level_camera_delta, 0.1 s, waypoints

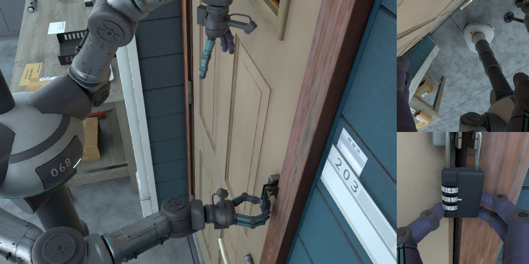R 127 630 426, 99 -1 10, 10 -14 -98, 24, tips 0 -19 95, 8 17 97, -8 15 97. L 32 392 594, 0 100 0, -51 0 -86, 83, tips 0 50 96, 8 -49 97, -8 -49 97. Camera 2064, 0 70 72, 100 0 0

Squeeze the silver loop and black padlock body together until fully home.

R499501500500499500502t500499500i500501500m500501500 L500500500
